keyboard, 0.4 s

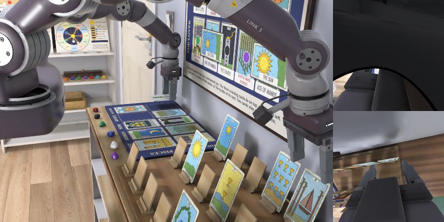R 286 313 585, 23 97 8, 32 0 -95, 76. L 19 415 1355, -1 100 -1, 32 0 -95, 70. Base. Camera 481, 1 34 94, 100 -2 0

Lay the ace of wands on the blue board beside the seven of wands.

R> d1 f3 L> f4 s1 x1
